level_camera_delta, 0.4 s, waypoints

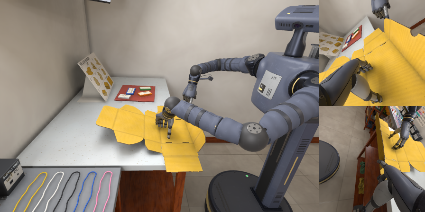R 230 493 1075, 9 98 20, -43 22 -88, 96, tips 17 -31 114, 27 144 97, 5 41 64, -10 38 59, -21 38 55. L 59 510 785, -1 100 1, 22 1 -98, 82, tips 14 2 125, 21 -93 126, 3 -96 125, -13 -96 121, -27 -95 107. Base. Camera 1326, 2 43 90, 100 -4 0

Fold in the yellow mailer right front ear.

R441489497504484498500t500500500i500500500m500500499r499499500l500500500 L501513499499501499485t501492501i500502500m501504500r500500500l500498500 B500500500
